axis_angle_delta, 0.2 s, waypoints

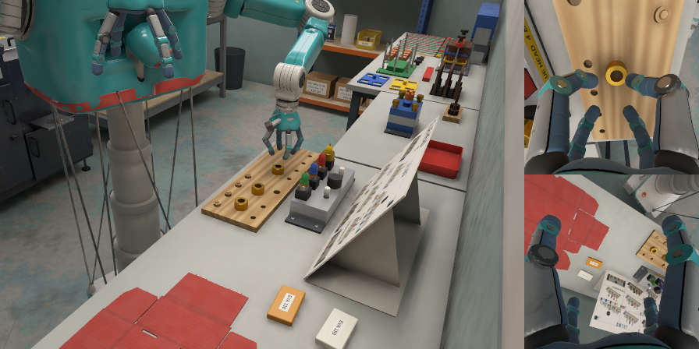R 416 -199 1242, 0 0 -100, 0 100 0, 126, tips 0 -73 123, 72 0 123, 0 72 123, -72 0 123. L 337 284 888, 0 0 -100, -56 -83 0, 45, tips 0 29 123, 29 0 123, 0 -29 123, -29 0 123. Base. Camera 1009 -571 1434, -57 65 -50, 73 68 6

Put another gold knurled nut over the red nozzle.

right position: 0.0 0.0 0.0
left position: -0.7 -0.5 -1.6; rotation: -0.03 -0.03 1.00 5.1; gripper: 4.5; thumb: 0.0 0.0 0.0; index: 0.0 0.0 0.0; middle: 0.0 0.0 0.0; ring: 0.0 0.0 0.0
base: 0.0 0.0 0.0
